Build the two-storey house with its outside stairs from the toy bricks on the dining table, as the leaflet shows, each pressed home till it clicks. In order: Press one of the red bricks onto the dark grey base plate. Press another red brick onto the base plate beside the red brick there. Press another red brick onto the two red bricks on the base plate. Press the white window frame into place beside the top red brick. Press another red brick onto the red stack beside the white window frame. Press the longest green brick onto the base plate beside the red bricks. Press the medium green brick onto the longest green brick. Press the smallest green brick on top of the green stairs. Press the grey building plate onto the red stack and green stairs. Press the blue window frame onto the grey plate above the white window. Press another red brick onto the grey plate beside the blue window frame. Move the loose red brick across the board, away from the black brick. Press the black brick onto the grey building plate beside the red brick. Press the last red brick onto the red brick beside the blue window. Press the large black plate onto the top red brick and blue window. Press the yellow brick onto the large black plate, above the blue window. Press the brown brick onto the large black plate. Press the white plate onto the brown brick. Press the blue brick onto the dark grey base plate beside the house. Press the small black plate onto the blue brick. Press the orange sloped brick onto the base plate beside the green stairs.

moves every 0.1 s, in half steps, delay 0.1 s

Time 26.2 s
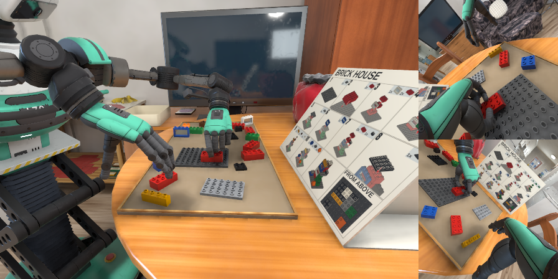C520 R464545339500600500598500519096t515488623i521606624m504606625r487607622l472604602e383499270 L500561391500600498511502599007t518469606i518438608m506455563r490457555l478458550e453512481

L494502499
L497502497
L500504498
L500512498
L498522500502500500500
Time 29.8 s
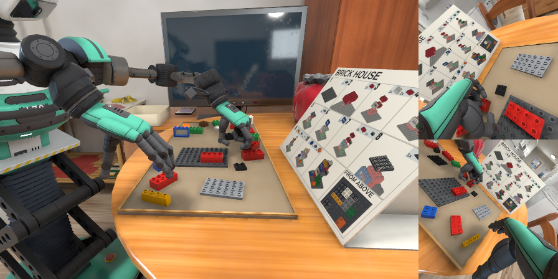C520 R464545339500600500598500519096t515488623i521606624m504606625r487607622l472604602e383499270 L517558395502600499416503555022t517479606i517427608m506457574r490460566l479461559e451509483

L529502507500440498500
L531500508500442498500
L530502505500442500500
L530502505500444500500
L526502504502450500500
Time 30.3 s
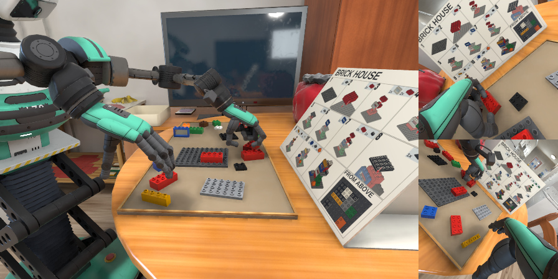C520 R464545339500600500598500519096t515488623i521606624m504606625r487607622l472604602e383499271 L525558397503600499400503506022t517479606i517427608m506457574r490460566l479461559e456511476

L521504505502460499500
L514506503502472499500
L505510503
L500508500
L498508500
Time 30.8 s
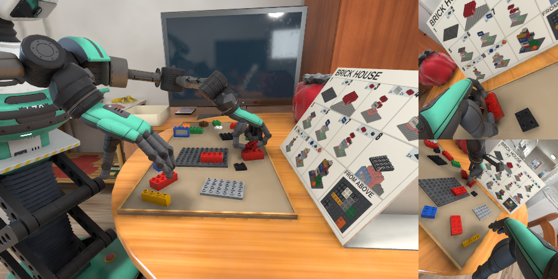C520 R464545339500600500598500519096t515488623i521606624m504606625r487607622l472604602e383499271 L529560398504600501402504481022t517479606i517427608m506457574r490460566l479461559e460513468

hold
L500502500
L500500500
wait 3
L498504501
L497508503498500500500e499496506
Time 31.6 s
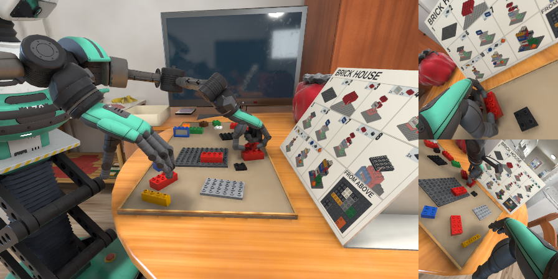C520 R464545339500600500598500519096t515488623i521606624m504606625r487607622l472604602e383499271 L528561398504600501402504481022t517479606i517427608m506457574r490460566l479461559e460513468

L497514503
L500514502
hold
L498504500
hold
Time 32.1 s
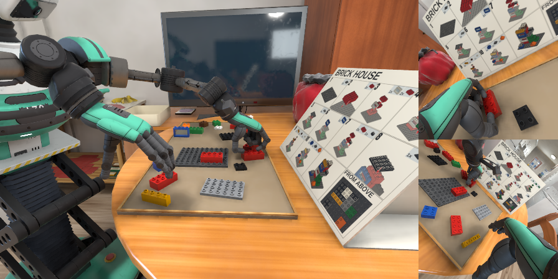C520 R464545339500600500598500519096t515488623i521606624m504606625r487607622l472604602e383499270 L528563398504600500402504481022t517479606i517427607m506457574r490460566l479461559e460513469

hold
hold
Lt501495500i501505500
hold
Li500500501
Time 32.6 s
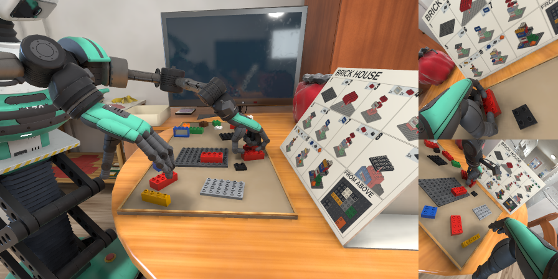C520 R464545339500600500598500519096t515488623i521606624m504606625r487607622l472604602e383499270 L528564398504600500402504481020t517478606i517428608m506457574r490460566l479461559e460513469

Lt500499500i500501499
Lt500497499i500504498m500500498r500500498l500499499
Lt500496499i500506498m500500497r500500497l501500497
Lm500500497r500500497l501499497
Lt501495499i501506498m500500497r500500497
Lm500500497r500500497l500500498
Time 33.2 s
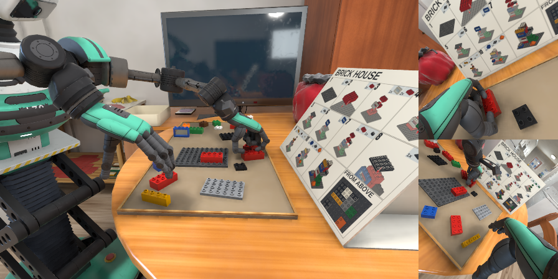C520 R464545339500600500598500519096t515488623i521606624m504606625r487607622l472604602e383499270 L528564398504600500402504481019t517477606i517429608m506456571r490460563l479461557e460513469

Lm500500497r500500497l500500498
hold
L500496500m500500497r500500497l500499498
L498472500
L491446502500502500500t500496499m500500497r500499498l500499498
L464438506500510500500t500497499i501503499m500499498
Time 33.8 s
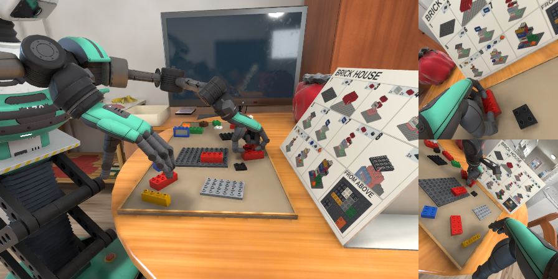C520 R464545339500600500598500519096t515488623i521606624m504606625r487607622l472604602e383499270 L528562398503600500402503481019t517477606i517429608m506456566r491460558l479460553e460513469

L432450508500516500500t500498499m500499500r499498500l500499500
L409472511500522500500m500500502r499499501l500500501
L403490511500524502500t500497499e463484561
L402502513500524502500t500496499i500504499e462482557
L409508511500522502500i500505499m500500499r500499499
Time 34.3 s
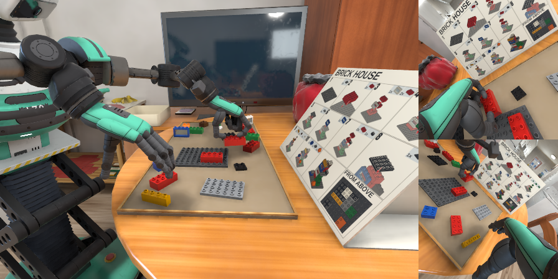C520 R464545339500600500598500519096t515488623i521606624m504606625r487607622l472604602e383499270 L511552400504600500400504495019t517477606i517429608m506456566r490458558l478459553e454509480

L432522508500516502500t500495499m500499498l500499499
L460532505500510502500i501506498r500499498
L483530502i501505498m500499498l500499499
L494520501t500497499i501503499m500500499l501500500
L500508500t500498499m500501502r500500501l501501501
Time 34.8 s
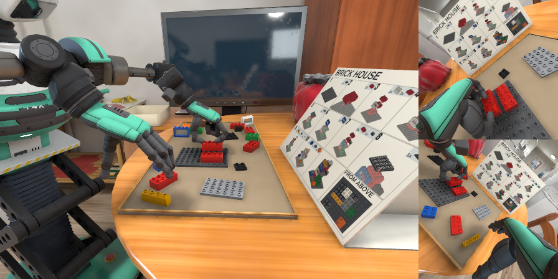C520 R464545339500600500598500519096t515488623i521606624m504606625r487607622l472604602e383499270 L497557402504600499400504507019t517477607i517430608m506455564r490457557l478458552e448508487

L500506500m500501503r500501502l501501502
Lm500501503r500501502
Lr500501502
hold
hold
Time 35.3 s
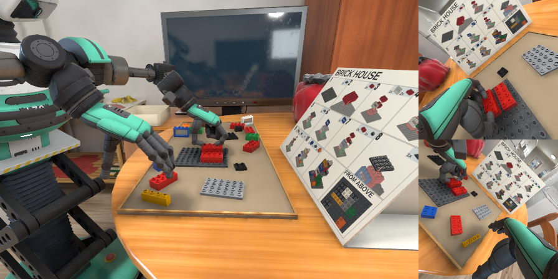C520 R464545339500600500598500519096t515488623i521606624m504606625r487607622l472604602e383499270 L497559402503600499400503507019t517477606i517430608m506456567r490459560l479459554e448508487

L500504492500504500500
L501510486498504500500
L501512486498504500500
L501508494
L499504498
L497504497t500497499i500503499l500501501
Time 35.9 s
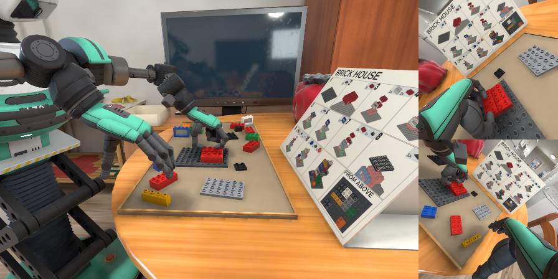C520 R464545339500600500598500519096t515488623i521606624m504606625r487607622l472604602e383499270 L497561400503600498401504510019t517477606i517430608m506456567r490459560l479459554e448509486

L501504496l500501500
L505502497r500499499
L500502498i501504499m500499499
L496502499t501496499l500499499
L498502501i501505498m500499498r500499498l500499498
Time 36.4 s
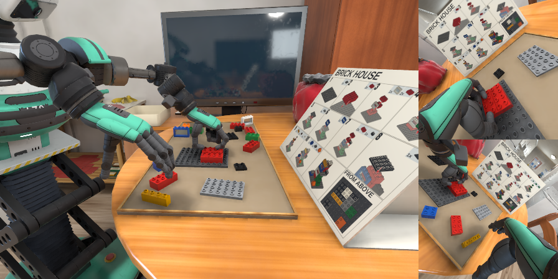C520 R464545339500600500598500519096t515488623i521606624m504606625r487607622l472604602e383499270 L497561400504600498401504510019t516477606i517429608m506456567r490458559l478460554e449509486

L501504502t501495499i501506498m500500498
L501510502501500502500m500500498r500499498
L500516502501500504500m500500498l500499499
L500522502
L500528502501500506500
